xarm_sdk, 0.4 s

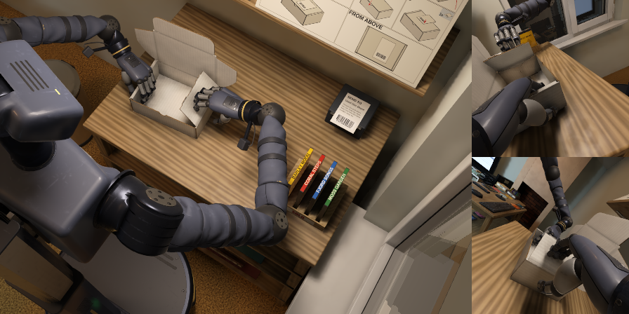R 490 -73 879, -3 48 -88, -6 87 48, 52, tips 15 12 124, 21 77 125, 4 81 125, -12 86 122, -28 77 109. L 456 160 802, -35 -21 -91, 2 97 -23, 7, tips 17 -45 123, 21 -73 125, 3 -61 128, -12 -61 121, -27 -63 109. Base. Camera -124 -498 2228, 37 19 -91, 52 -85 3
right.set_servo_cartesian([490.1, -72.9, 879.0, 151.2, 0.0, -175.9])
right.set_gripper_position(464)
right.move_thumb(15.3, 11.9, 124.4)
right.move_index(20.7, 77.4, 124.9)
right.move_middle(4.1, 81.3, 124.7)
right.move_ring(-12.0, 86.4, 121.7)
right.move_little(-27.5, 77.0, 109.4)
left.set_servo_cartesian([456.2, 160.2, 801.8, -165.8, -19.7, 173.8])
left.set_gripper_position(63)
left.move_thumb(17.4, -45.1, 123.0)
left.move_index(20.5, -73.4, 125.0)
left.move_middle(2.6, -61.1, 128.1)
left.move_ring(-12.4, -61.3, 121.0)
left.move_little(-27.3, -63.3, 109.3)
base.move(0.0, 0.0, 0.0)

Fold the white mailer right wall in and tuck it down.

right.set_servo_cartesian([483.4, -45.7, 845.4, 159.9, -0.4, -176.0])
right.set_gripper_position(346)
right.move_thumb(15.3, 18.3, 124.4)
right.move_index(21.4, 69.6, 125.2)
right.move_middle(4.1, 73.1, 125.4)
right.move_ring(-12.5, 78.2, 121.7)
right.move_little(-27.6, 69.8, 109.4)
left.set_servo_cartesian([453.0, 163.6, 791.0, -166.2, -21.9, 174.4])
left.set_gripper_position(0)
left.move_thumb(16.4, -55.2, 118.9)
left.move_index(20.5, -72.7, 125.0)
left.move_middle(4.6, -49.4, 123.2)
left.move_ring(-12.1, -60.2, 120.0)
left.move_little(-27.0, -63.0, 109.3)
